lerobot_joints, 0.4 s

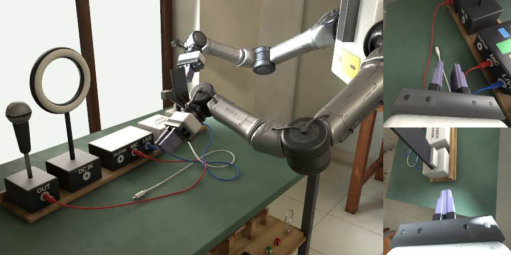R joints 48 39 -34 86 93 -79 149, 603 -221 149, 15 75 -65, 88 -40 -26, 0. L joints 53 36 -61 96 6 -96 -113, 637 291 97, 62 54 -57, 49 -83 -25, 20. Torso joints 252. Base. Camera 526 1212 529, 4 -92 -38, -100 -4 0
{"right_j1.pos": 47.8, "right_j2.pos": 38.6, "right_j3.pos": -33.6, "right_j4.pos": 85.6, "right_j5.pos": 93.4, "right_j6.pos": -79.1, "right_j7.pos": 148.5, "right_grip.pos": 0, "left_j1.pos": 52.7, "left_j2.pos": 35.9, "left_j3.pos": -60.8, "left_j4.pos": 96.2, "left_j5.pos": 5.6, "left_j6.pos": -95.7, "left_j7.pos": -113.0, "left_grip.pos": 21, "t1.pos": 252.4, "forward.pos": 0.0, "left.pos": 0.0, "turn_left.pos": 0.0}

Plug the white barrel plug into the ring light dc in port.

{"right_j1.pos": 47.8, "right_j2.pos": 38.6, "right_j3.pos": -33.6, "right_j4.pos": 85.6, "right_j5.pos": 93.4, "right_j6.pos": -79.1, "right_j7.pos": 148.5, "right_grip.pos": 0, "left_j1.pos": 52.3, "left_j2.pos": 34.5, "left_j3.pos": -53.5, "left_j4.pos": 87.1, "left_j5.pos": 11.0, "left_j6.pos": -95.5, "left_j7.pos": -106.3, "left_grip.pos": 21, "t1.pos": 252.4, "forward.pos": 0.0, "left.pos": 0.0, "turn_left.pos": 0.0}
